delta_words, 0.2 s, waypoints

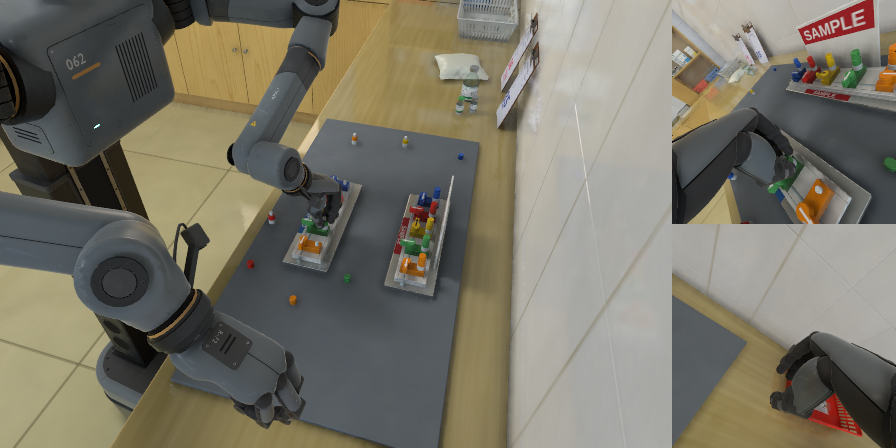R -82 504 248, 1 100 0, 93 -1 -37, 28, tips 17 24 123, 25 68 125, 6 69 124, -13 40 67. L -24 678 728, 0 100 0, -64 0 -77, 9, tips 17 -33 124, 25 -59 125, 6 -58 126, -13 -41 67. Base. Camera 755, 0 69 72, 100 0 0

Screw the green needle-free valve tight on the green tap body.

R right 0 open 1t500500500i500500500m500500500r500500500 L left 1 up 1 close 9t502479492i499509496m500511494r500500498 B500500500
